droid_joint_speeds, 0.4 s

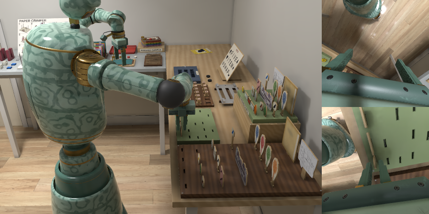R joints 91 58 -103 116 -128 89 -31, 424 -265 43, 0 0 -100, 91 -42 0, 18. L joints 113 61 -89 141 -113 113 -137, 320 222 220, 0 0 -100, 0 100 0, 110. Torso joints 305. Base. Camera -122 -1271 748, 36 81 -47, 91 -42 -2

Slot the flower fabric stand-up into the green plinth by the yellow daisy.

[0.26, 0.36, 0.03, -0.10, 0.19, 0.19, -0.59, 0.81, 0.00, 0.00, 0.00, 0.00, 0.00, 0.00, 0.00, 0.00, 0.000, 0.000, 0.000, 0.000]
